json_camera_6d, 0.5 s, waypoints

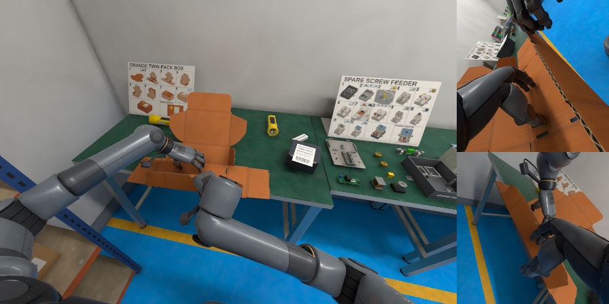R -73 146 558, 1 63 77, -45 -69 57, 60, tips 17 9 124, 27 85 125, 6 85 124, -17 91 121. L -160 66 716, 5 54 84, -100 -2 7, 69, tips 17 -4 124, 27 -90 125, 6 -90 125, -16 -90 121. Base. Head 9 43. Camera 1355, 0 -73 -68
{"right": {"position": [-0.073, 0.146, 0.558], "rotation": [-0.894, 0.354, -0.274, -0.447, -0.690, 0.570], "gripper": 0.060, "thumb": [0.017, 0.009, 0.124], "index": [0.027, 0.085, 0.125], "middle": [0.006, 0.085, 0.124], "ring": [-0.017, 0.091, 0.121]}, "left": {"position": [-0.160, 0.066, 0.716], "rotation": [-0.055, 0.843, -0.535, -0.997, -0.020, 0.071], "gripper": 0.069, "thumb": [0.017, -0.004, 0.124], "index": [0.027, -0.090, 0.125], "middle": [0.006, -0.090, 0.125], "ring": [-0.016, -0.090, 0.121]}, "base": [0.000, 0.000, 0.000], "head": [0.159, 0.750]}

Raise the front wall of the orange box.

{"right": {"position": [-0.080, 0.180, 0.547], "rotation": [-0.904, 0.369, -0.216, -0.427, -0.748, 0.508], "gripper": 0.060, "thumb": [0.017, 0.008, 0.124], "index": [0.027, 0.085, 0.125], "middle": [0.006, 0.084, 0.124], "ring": [-0.016, 0.085, 0.121]}, "left": {"position": [-0.161, 0.078, 0.726], "rotation": [-0.053, 0.837, -0.545, -0.997, -0.018, 0.070], "gripper": 0.054, "thumb": [0.017, -0.013, 0.124], "index": [0.027, -0.086, 0.125], "middle": [0.006, -0.088, 0.125], "ring": [-0.017, -0.090, 0.121]}, "base": [0.000, 0.000, 0.000], "head": [0.162, 0.749]}
